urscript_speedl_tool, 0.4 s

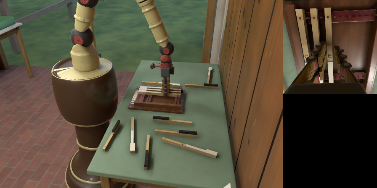R 121 768 1281, 0 100 0, -20 0 -98, 20. Base. Camera 1640, -2 52 85, 100 3 0

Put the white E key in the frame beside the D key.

speedl(in_tool([0.000, 0.000, 0.000, 0.00, 0.00, 0.00]), a=5)
rq_move(224)
set_base([0.000, 0.000, 0.000])
